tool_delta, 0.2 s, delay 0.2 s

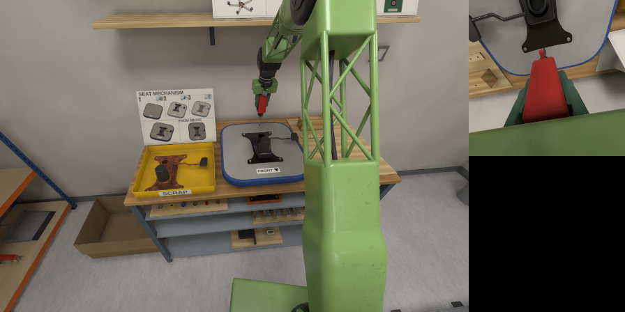R 138 494 894, -3 98 19, -99 0 -15, 42. Base. Camera 1534, 0 69 72, 100 0 0

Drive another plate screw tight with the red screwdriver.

R496577496501500503490 B500500500
